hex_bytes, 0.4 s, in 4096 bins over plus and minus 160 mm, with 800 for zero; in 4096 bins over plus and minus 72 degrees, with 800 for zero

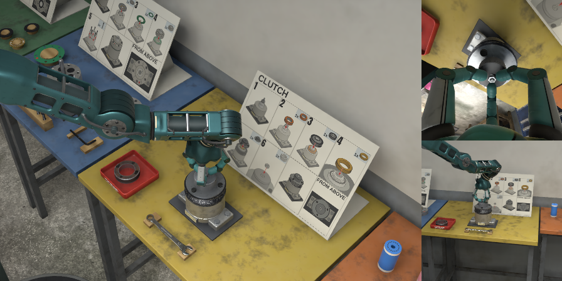R -15 1207 1027, 0 100 0, 77 0 -63, 19, tips 0 -18 136, 15 9 136, -15 9 137. Camera 2177, 0 72 69, 100 0 0

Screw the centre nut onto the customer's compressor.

802803805802801818EE680083F8017D37E780182E7D8801
